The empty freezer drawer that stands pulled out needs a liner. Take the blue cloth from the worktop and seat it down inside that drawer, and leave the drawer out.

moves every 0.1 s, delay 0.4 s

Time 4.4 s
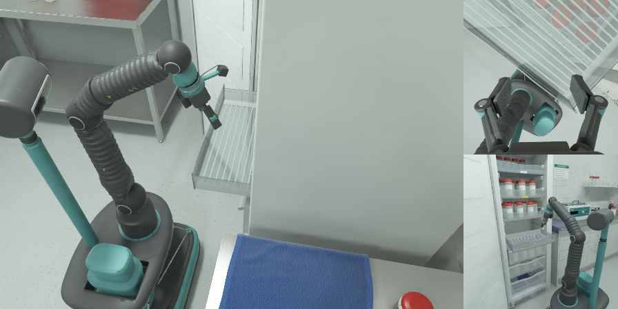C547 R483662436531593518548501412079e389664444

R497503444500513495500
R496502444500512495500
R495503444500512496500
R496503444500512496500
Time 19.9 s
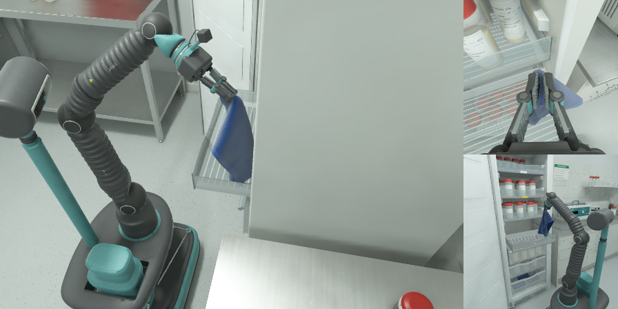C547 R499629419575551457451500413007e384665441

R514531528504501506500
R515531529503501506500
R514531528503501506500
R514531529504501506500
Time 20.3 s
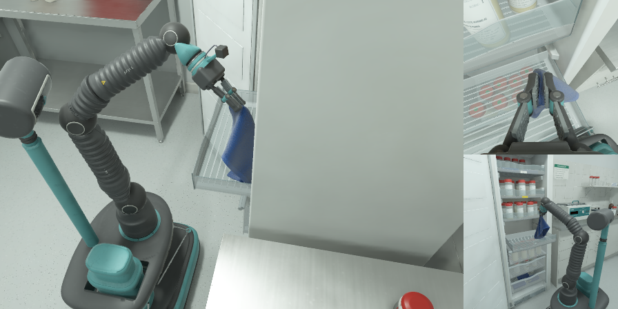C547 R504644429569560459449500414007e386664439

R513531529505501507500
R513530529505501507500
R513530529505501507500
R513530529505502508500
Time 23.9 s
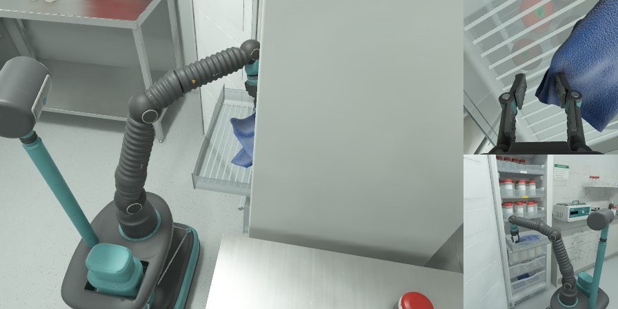C547 R528700490524596483443500418042e431669457

R483470499499497498510
R480473501498497498500
R475473501498496498511
R473474501499495498500
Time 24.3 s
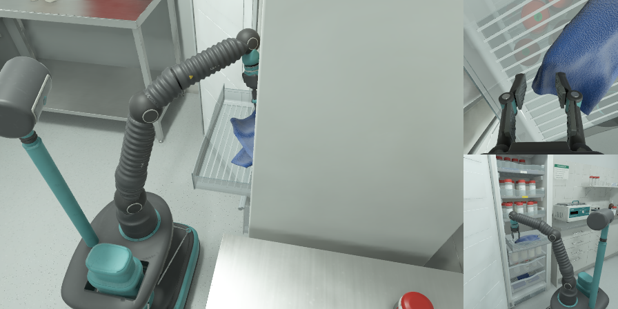C547 R526689489526595483444500417042e431669457

R471473501499494498510
R469472502499493498500
R469472502499493498509
R470473501499494498500
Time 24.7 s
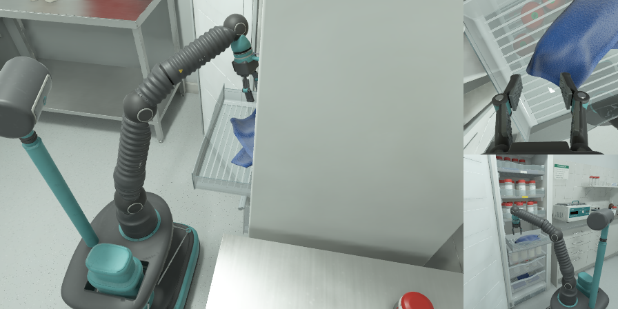C547 R518677489529594482448500415059e427668457

R475477501499495498505
R481483501499496499500
R488490501
hold
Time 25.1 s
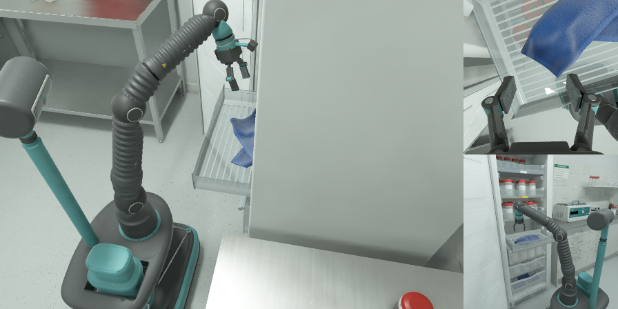C547 R505666490534593484456501410075e419666454

R499499500500500500500
hold
hold
hold
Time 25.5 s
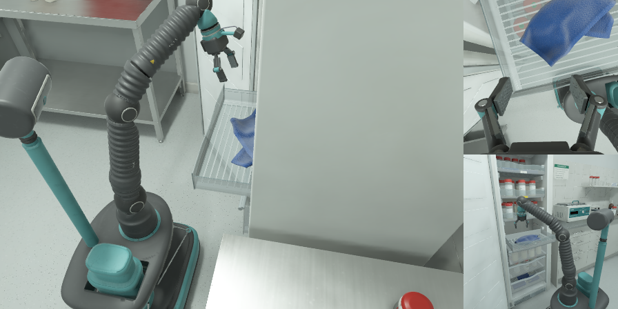C547 R496658490537592485461500408080e415665453

hold
hold
hold
hold
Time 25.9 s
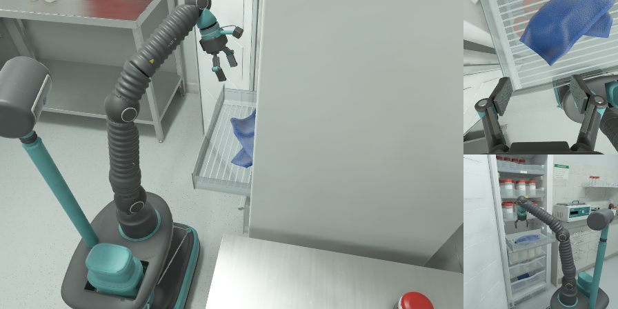C547 R496658490537592485461500408080e415665453

hold
hold
hold
hold
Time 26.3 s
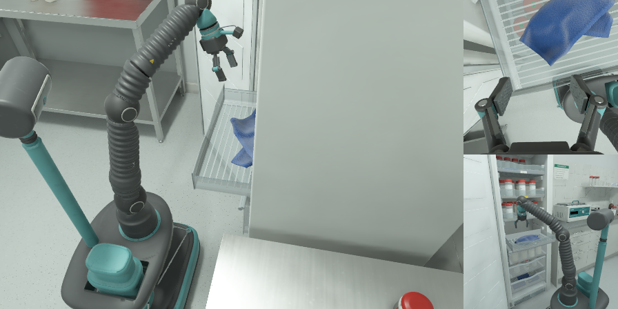C547 R496658490537592485461500408080e415665453

done
